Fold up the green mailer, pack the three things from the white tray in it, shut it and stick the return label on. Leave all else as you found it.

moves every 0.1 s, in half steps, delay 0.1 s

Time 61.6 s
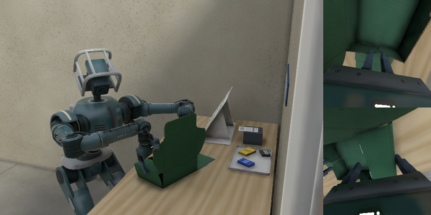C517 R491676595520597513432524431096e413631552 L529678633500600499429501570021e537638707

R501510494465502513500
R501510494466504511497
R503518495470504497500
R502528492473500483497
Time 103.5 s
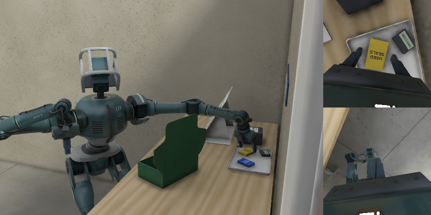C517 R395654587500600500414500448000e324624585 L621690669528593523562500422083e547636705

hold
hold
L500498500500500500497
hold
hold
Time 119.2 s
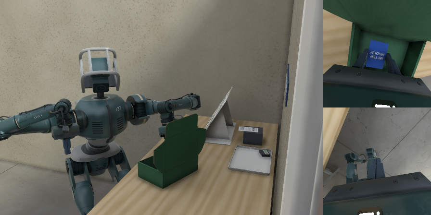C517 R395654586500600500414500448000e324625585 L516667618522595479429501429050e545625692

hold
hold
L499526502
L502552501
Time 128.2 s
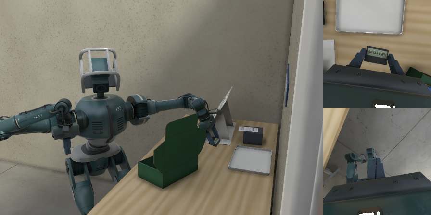C517 R395654587500600500414500448000e324625585 L568668651543590491450515414063e543634729

L380488455490518498500e508480468
L384490446488518497500
L387496435485516495500
L394498425483516494500
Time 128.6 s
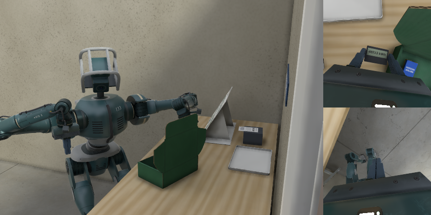C517 R395654587500600499414500448000e324625585 L543665643544588480441511420063e544631723

L401502414482516496500
L410502410482514496500e504480396
L426504417484512497500e497484406
L445504433486510498500e492492426
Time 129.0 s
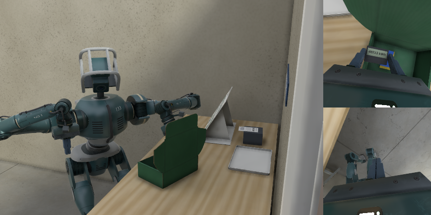C517 R395654587500600499414500448000e324624585 L523665626544582465433504426063e546628703

L470504460
L490502484496502500500
L501500498
hold
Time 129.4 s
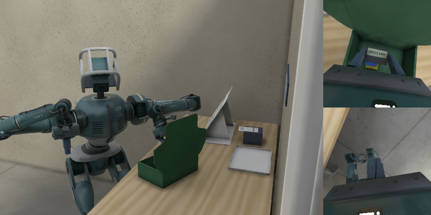C517 R395654587500600499414500448000e324624585 L515666616543579457430500429063e545626692

hold
hold
L500532500
L501564498
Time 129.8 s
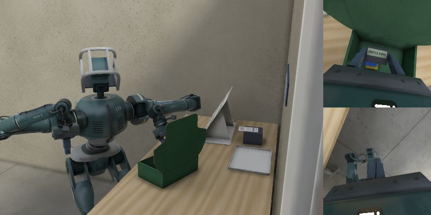C517 R395654587500600500414500448000e324624585 L515666616543579457430500429063e545627693

L503574499
L501562498
L500550500
L500538500e499510497
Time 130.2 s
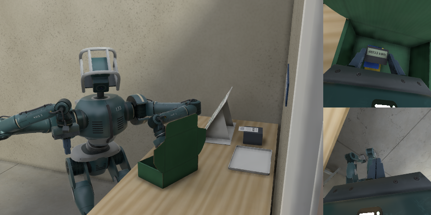C517 R395654587500600500414500448000e324624585 L515680616543579457430500429063e546633692

L500520500
L500506500500500500513
hold
hold
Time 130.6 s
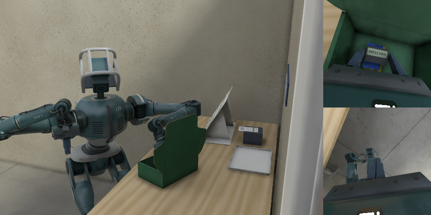C517 R395654587500600500414500448000e324625585 L515684616543579457430500429073e546635692

hold
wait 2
L500470500
L498438499500502500460
L497416497500504500460
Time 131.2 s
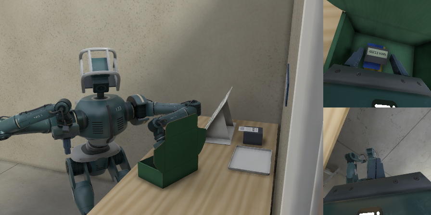C517 R395654587500600500414500448000e324625585 L516682616543579457430500429076e546634692

L496408494504506502460
L495400482506516505467
L493396472509526509500e492454498
L494398464511534510500e490454493
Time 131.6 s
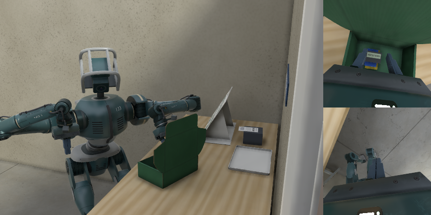C517 R395654587500600500414500448000e324625585 L515664615540581457426500433050e545626693

L495402463512538508500
L498420466513534506500
L500438471509528504500
L501466483505516503500
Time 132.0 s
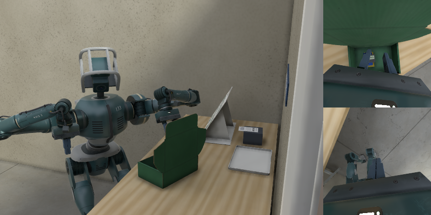C517 R395654587500600499414500448000e324624585 L514644607523587456411500454035e543618690

hold
hold
hold
hold
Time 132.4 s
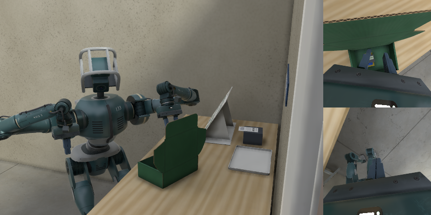C517 R395654587500600500414500448000e324624585 L514639605519588457408500460035e542617688

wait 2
R500494500 L500496500
R500486500e500488500 L500486500e500484504
R500476500e500476500 L500474500e500472504
R500468500e500464500 L500466500e501464503
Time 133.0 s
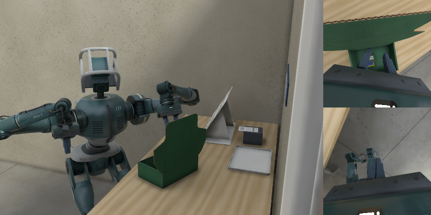C517 R395653587500600500414500448000e324623585 L514638605519588457408500460035e542616688

R500458500e500458500 L500458500e502460501
R500450500e500454500 L500450500e500454500
R500446500e503452499 L500446500e498454499
R500454500e503458499 L500454500e500458500
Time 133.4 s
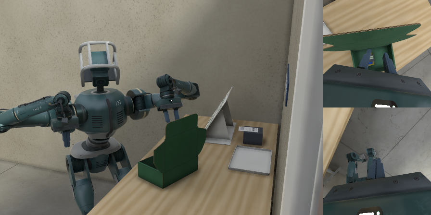C517 R395644587500600500414500448000e324615585 L514629605519588457408500460035e542607688

R500456500e501458498 L500456500e500458500
R500458500e500458500 L500458500e502458501
R500456500e500456500 L500456500e500456500
R500460500e500456500 L500460500e501458503
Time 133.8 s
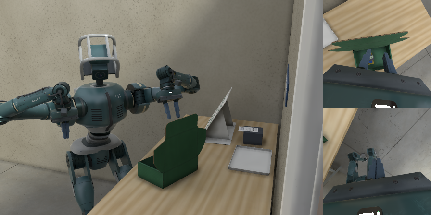C517 R395634587500600500414500448000e324606585 L514619605519588457408500460035e542598688

R500458500e500456500 L500458500e501458503
R500456500e500456500 L500456500e500458500
R500456500e500458500 L500456500e500458500
R500460500e500460500 L500460500e502460501
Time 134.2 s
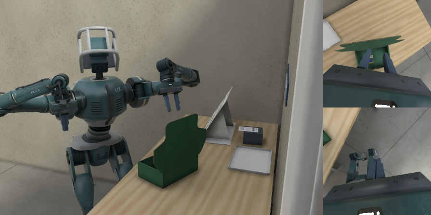C517 R395625587500600499414500448000e324597585 L514610605519588457408500460035e542589688

R500460500e500458500 L500460500e501458503
R500458500e500456500 L500458500e499456502
R500458500e500458500 L500458500e500458500
R500460500e500458500 L500458500e500460500
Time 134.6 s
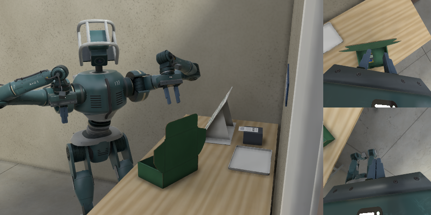C517 R395616587500600499414500448000e324588585 L514601605519588457408500460035e542580688

R500460500e500460500 L500460500e500460500
R500460500e500460500 L500460500e500460500
R500460500e500460500 L500462500e502460501
R500458500e500456500 L500458500e502458501
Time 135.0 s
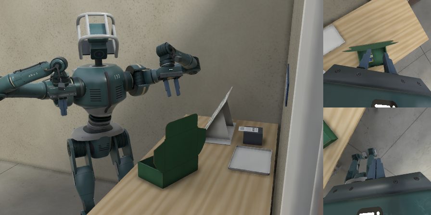C517 R395608587500600500414500448000e324579585 L514593605519588457408500460035e542571688

R500456500e500454500 L500456500e502456501
R500456500e500454500 L500456500e499454502
R500460500e500458500 L500460500e501458503
R500470500e497462501 L500468500e503464503
